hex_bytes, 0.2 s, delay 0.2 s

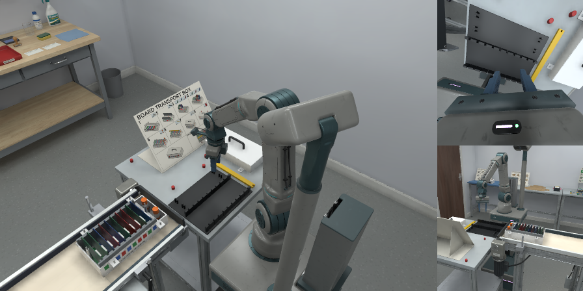R -17 910 951, -1 100 0, 29 0 96, 43. Base. Camera 1090, 0 65 76, 100 1 0

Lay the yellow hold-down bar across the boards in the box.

711A1C87E7FA7F39D69BE800800800
